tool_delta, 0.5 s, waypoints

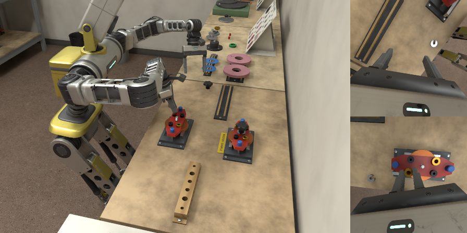R 3 737 1161, 35 94 3, 6 1 -100, 21. L 102 687 1425, 5 94 -34, -99 0 -15, 80. Base. Camera 1639, 1 56 83, 100 -1 0

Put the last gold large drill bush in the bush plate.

R499500504500500500491 L500501500 B500500500
